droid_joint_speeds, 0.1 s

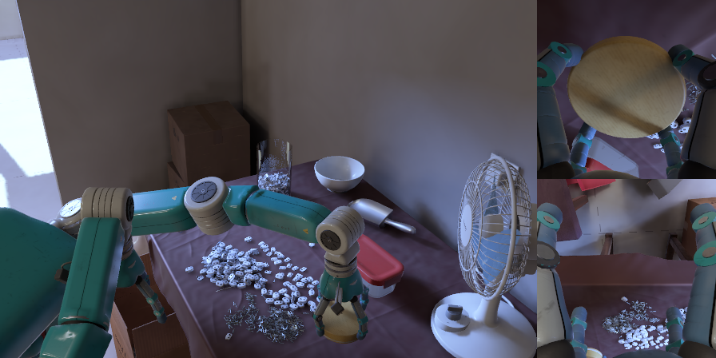R joints 126 16 -47 89 106 -115 18, 349 65 161, 0 0 -100, 0 100 0, 126, tips 0 -73 123, 72 0 123, 0 72 123, -72 0 123. L joints 123 40 -94 32 -70 93 -110, 710 256 70, 9 1 -100, -61 -79 -6, 93, tips 0 53 124, 54 0 123, 0 -53 123, -52 0 123. Torso joints 96. Camera 812 -530 849, -27 82 -51, 95 31 1

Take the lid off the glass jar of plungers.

[0.00, 0.01, 0.00, 0.01, 0.00, 0.00, 0.00, 0.00, 0.000, 0.000, 0.000, 0.000, 0.000, 0.000, 0.000, 0.000, 0.000, 0.000, 0.000, 0.000, -0.16, -0.08, 0.00, 0.03, -0.03, -0.18, 0.06, 0.38, 0.000, 0.000, 0.000, 0.000, 0.000, 0.000, 0.000, 0.000, 0.000, 0.000, 0.000, 0.000, 0.000]
